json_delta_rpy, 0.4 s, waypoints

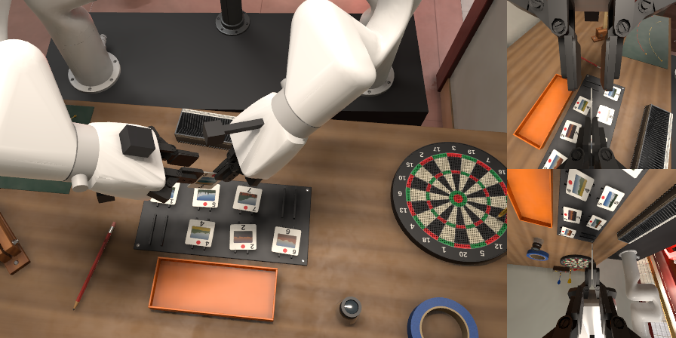R 458 -29 239, -22 71 -67, -95 -30 0, 21. L 436 37 187, 21 -63 -74, -95 -31 0, 1. Camera 774 104 881, -44 -4 -90, -3 100 -3

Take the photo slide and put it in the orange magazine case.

{"right": {"position": {"x": -9.9, "y": 26.9, "z": -26.1}, "rotation": {"roll": -0.1, "pitch": 0.4, "yaw": 0.5}, "grip": 0.18}, "left": {"position": {"x": 0.2, "y": 0.2, "z": 0.2}, "grip": 0.00}}
